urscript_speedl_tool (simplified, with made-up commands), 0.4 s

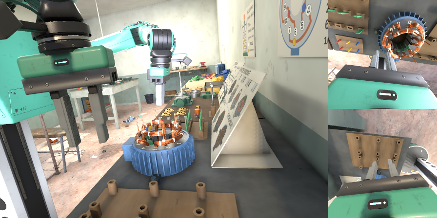R -125 89 263, 1 100 0, -100 1 -4, 32. L -30 130 668, -14 99 3, -23 0 -97, 21. Base. Camera 1122, -3 23 97, 99 13 0

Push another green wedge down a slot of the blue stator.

right: speedl(in_tool([0.001, 0.001, 0.000, 0.00, 0.00, 0.00]), a=5)
right: rq_move(180)
left: speedl(in_tool([0.053, -0.219, 0.086, -0.01, 0.00, 0.00]), a=5)
left: rq_move(207)
set_base([0.000, 0.000, 0.000])
